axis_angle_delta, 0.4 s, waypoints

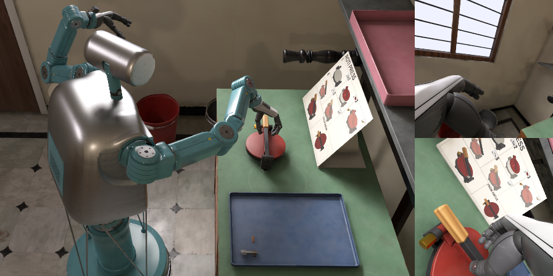R 673 -100 845, -14 -25 -96, 85 -52 1, 34, tips 15 22 125, 21 71 125, 4 72 125. L 319 444 1113, 67 -45 -59, -54 -84 3, 96, tips 15 12 123, 21 -106 124, 4 -106 125. Base. Camera -178 -1131 2115, 35 62 -71, 88 -48 1

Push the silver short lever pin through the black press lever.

right position: 0.0 0.0 2.7; rotation: 0.37 0.83 -0.42 0.1; gripper: 3.4; thumb: 0.0 0.0 0.0; index: 0.0 0.0 0.0; middle: 0.0 0.0 0.0
left position: 0.0 0.0 0.0
